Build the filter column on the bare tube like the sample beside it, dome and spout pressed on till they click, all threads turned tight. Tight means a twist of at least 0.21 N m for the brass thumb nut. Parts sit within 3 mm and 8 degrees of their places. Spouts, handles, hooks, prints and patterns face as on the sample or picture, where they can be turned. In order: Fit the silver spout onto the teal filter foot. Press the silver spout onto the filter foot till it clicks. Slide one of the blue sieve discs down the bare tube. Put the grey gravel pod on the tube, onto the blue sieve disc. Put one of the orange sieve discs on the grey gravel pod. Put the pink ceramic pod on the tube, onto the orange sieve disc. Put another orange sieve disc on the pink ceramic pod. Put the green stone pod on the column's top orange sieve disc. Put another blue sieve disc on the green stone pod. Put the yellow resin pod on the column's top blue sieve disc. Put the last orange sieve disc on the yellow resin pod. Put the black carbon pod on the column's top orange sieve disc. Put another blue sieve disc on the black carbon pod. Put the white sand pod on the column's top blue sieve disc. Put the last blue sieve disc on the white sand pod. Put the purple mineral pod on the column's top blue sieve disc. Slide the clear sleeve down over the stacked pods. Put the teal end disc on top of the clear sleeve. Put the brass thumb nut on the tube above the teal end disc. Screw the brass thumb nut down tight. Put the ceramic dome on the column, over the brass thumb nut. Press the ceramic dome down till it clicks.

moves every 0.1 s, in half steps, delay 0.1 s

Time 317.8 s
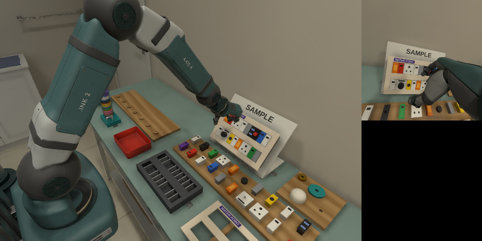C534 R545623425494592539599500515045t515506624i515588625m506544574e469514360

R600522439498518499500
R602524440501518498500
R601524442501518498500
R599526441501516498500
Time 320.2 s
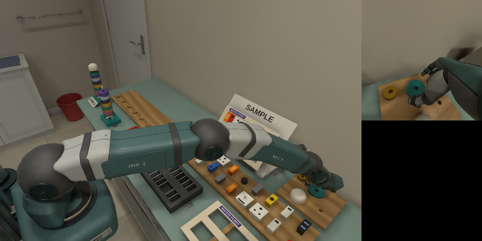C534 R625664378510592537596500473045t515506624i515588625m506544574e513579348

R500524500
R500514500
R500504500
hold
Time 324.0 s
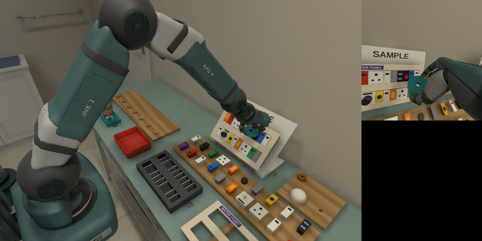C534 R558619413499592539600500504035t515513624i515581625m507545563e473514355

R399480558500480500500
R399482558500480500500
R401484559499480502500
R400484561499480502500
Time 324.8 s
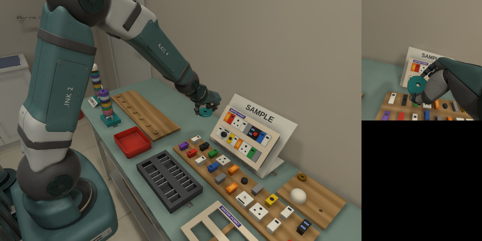C534 R520613434488592537595500531035t515513624i515581625m507545563e456507356

R398492562500476500500
R398492560502476501500
R398494560502476501500
R400494563500476500500
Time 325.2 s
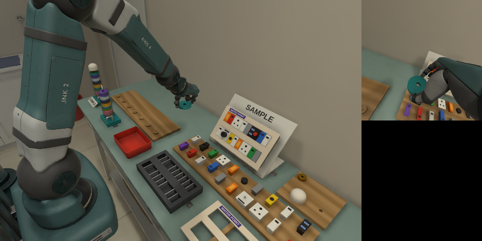C534 R500612446482592534588500547035t515513624i515581625m507545563e449505358

R400494563499476502500
R398496562499476502500
R396498561502476501500
R398498562502476501500
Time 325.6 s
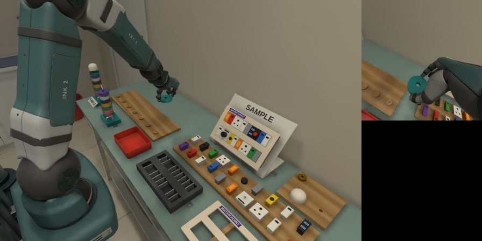C534 R480611458476592530579500562035t515513624i515581625m507545563e444505361

R398498560502478501500
R398498560500478500500
R398498560500478500500
R400498563500478500500
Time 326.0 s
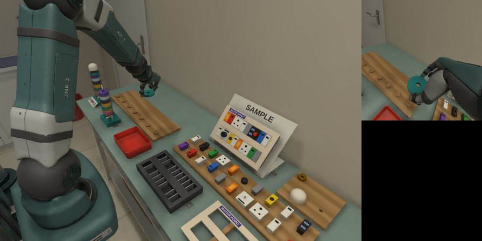C534 R460610471472592526568500574035t515513624i515581625m507545563e440507367

R400500563502480501500
R398502560502480501500
R399502558500482500500
R401500559499482502500
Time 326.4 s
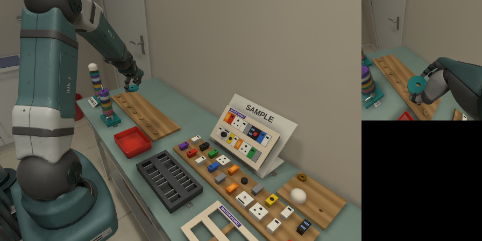C534 R440611483468592522556500583035t515513624i515581625m507545563e435511375

R400502561500482500500
R398504560502482501500
R401504559502484501500
R402504557502484501500
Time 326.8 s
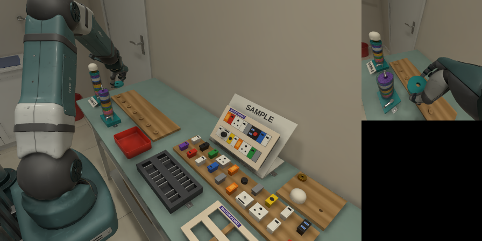C534 R420611496466592517545500589035t515513624i515581625m507545563e430517384

R401506559502486501500
R406508557502486501500
R426510543500490500500
R452510527500494500500
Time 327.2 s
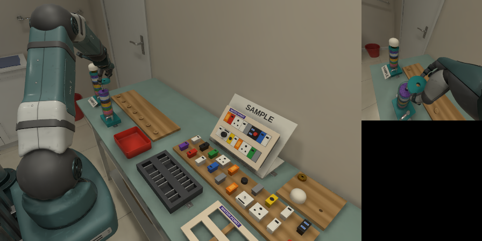C534 R400613508464592513535500594035t515513624i515581625m507545563e423526393

R476506512
R492502504502500501500
hold
hold
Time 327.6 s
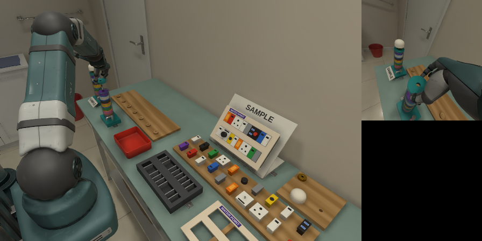C534 R396614511463592513533500594035t515513624i515581625m507545563e420530396

hold
R503508499
R503516499
R503526499
R500532500t499508500
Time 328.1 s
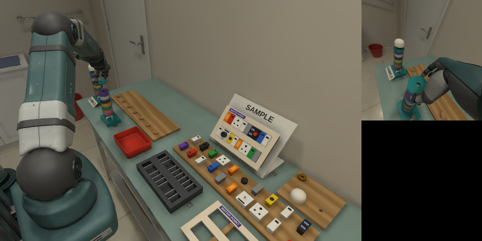C534 R396616511463592513533500594035t515513624i515581625m507545563e420530397

R500536500
R501536498
R501530498
R501524498t500506500i501494500
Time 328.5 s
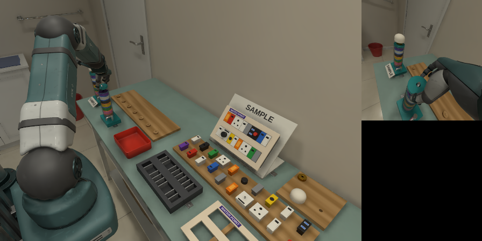C534 R396623511463592513533500594035t514512625i515581625m507545563e420533399

R500514500t500502500i500498500
Rt500499500i500501500
Rt500497500i500503500
Rt500496500i500504500
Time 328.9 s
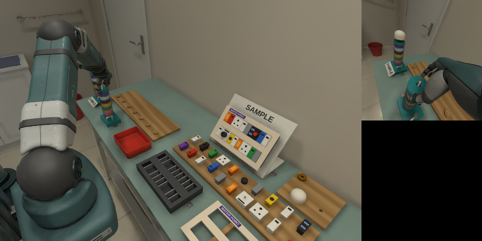C534 R396626511463592513533500594037t514511625i515582625m507545563e420534400

Rt500497500
Rm500499504
Rt501500500m500500506
Rm500500506
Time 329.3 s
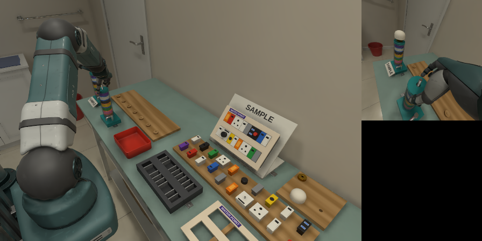C534 R396626511463592513533500594042t514508625i515585625m507544564e420535400

Rm500500506
Rm500499505
R500498500m500499504
R500490500
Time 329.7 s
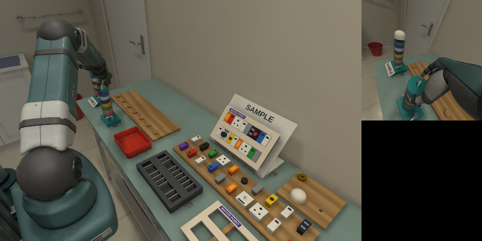C534 R396626511463592513533500594041t515508625i515585625m507544572e420534400

R505484498
R523480489500504500500
R547482477500506500500t500504500i500495500
R573486463501510498500t500509500
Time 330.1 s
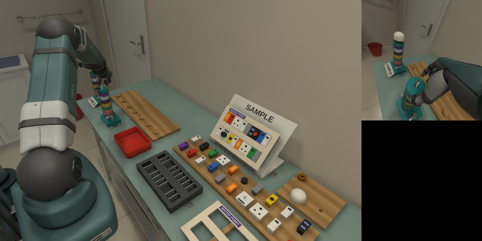C534 R398623510463592513534500594041t515508625i515585625m507543574e420532398

R591490451499510497500t500509500i500495500
R599492445498510495500t500503500i500495500
R599494445496508492500t500502500i500495500
R600496443495508492500i500497500
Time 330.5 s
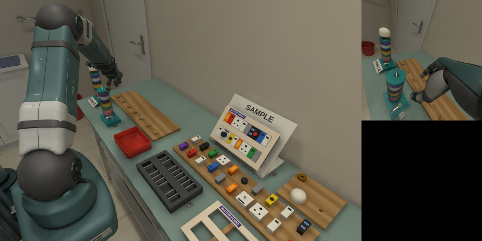C534 R415621501466593516541499591030t515516625i515579625m507543574e427524392

R598496443495506492500t501506499i501494499m500500498
R599498441493506489500t500501500i500498500m500500501
R599498441493506489500i500501500m500500501
R597500440493506489500
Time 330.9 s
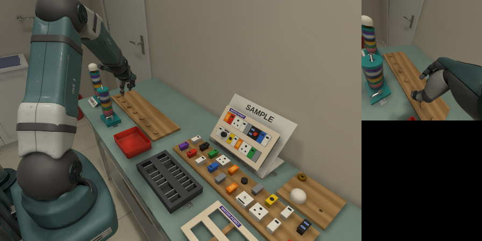C534 R435620488473595514545500589024t515519624i515574625m507543573e434517384

R598502438493506489500i500501500
R598502438493506489500
R596502438493504489500
R594504437493504489500
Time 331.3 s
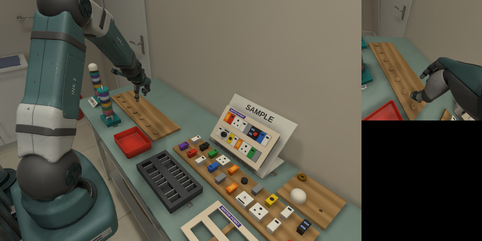C534 R455621476480597511549500587027t515518625i515576625m507543574e440513377

R595504435493504489500
R597506436492504488500
R597506436492504488500
R595508435492504488500
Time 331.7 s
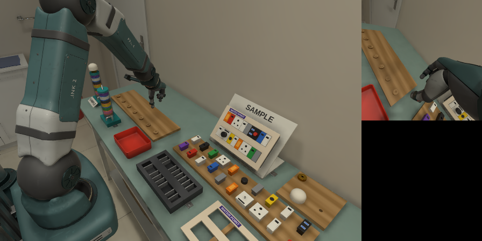C534 R474622462489599507552500586027t515518625i515576625m507543574e445510371

R594508433493506489500
R595508433493506489500
R595510433492504488500
R594512433492504488500
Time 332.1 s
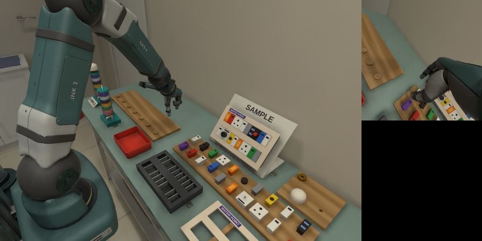C534 R492623449497600502555500584027t515518625i515576625m507543574e450509367

R594512433492504488500
R594512433492506488500
R594512433492506488500
R594514433492504486500
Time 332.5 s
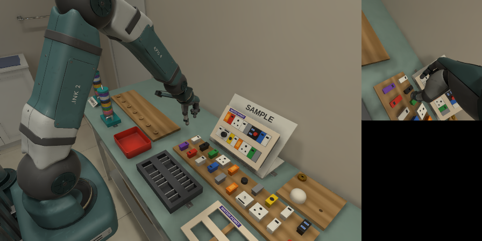C534 R511626435504600496557500582027t515518625i515576625m507543574e456510364

R594516433492504486500
R592518432492506488500
R592518432492506488500
R594520433492504488500
